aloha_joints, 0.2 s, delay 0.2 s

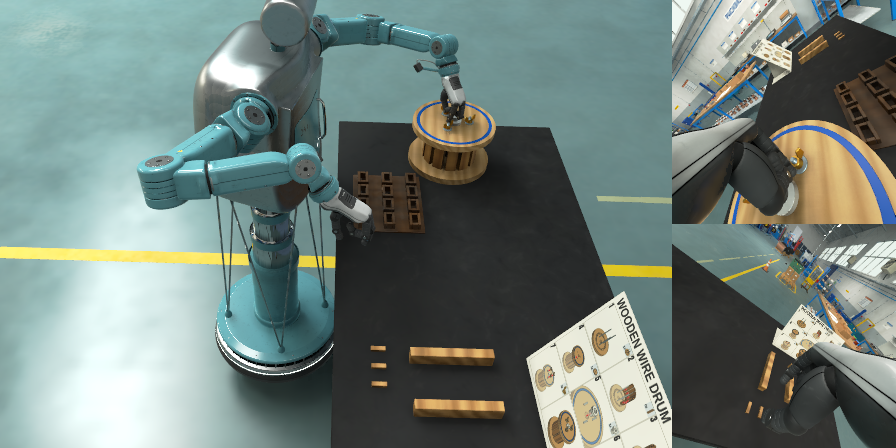R joints 61 108 -43 130 -91 62 -148, 364 -416 1164, 0 1 -100, 100 -1 0, 26, tips 15 18 124, 15 75 125, 6 43 74. L joints 51 64 -42 102 85 -65 -19, 488 308 1025, 0 0 -100, -69 72 0, 0, tips 21 -44 80, 18 -45 123, 6 -43 74. Torso joints 369. Base. Camera 581 -1382 2157, -18 70 -69, 96 28 2
[0.885, 1.114, -0.738, 1.777, 1.489, -1.132, -0.328, 0.00, 0.021, -0.044, 0.080, 0.018, -0.045, 0.123, 0.006, -0.043, 0.074, 1.072, 1.880, -0.754, 2.273, -1.594, 1.083, -2.591, 0.27, 0.015, 0.018, 0.124, 0.015, 0.075, 0.125, 0.006, 0.043, 0.074, 0.369, 0.000, 0.000, 0.000]

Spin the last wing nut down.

[0.927, 1.027, -0.767, 1.786, 1.400, -1.156, -0.240, 0.00, 0.022, -0.044, 0.080, 0.017, -0.047, 0.125, 0.006, -0.043, 0.074, 1.073, 1.883, -0.757, 2.272, -1.591, 1.079, -2.594, 0.26, 0.015, 0.018, 0.124, 0.015, 0.075, 0.125, 0.006, 0.043, 0.074, 0.369, 0.000, 0.000, 0.000]
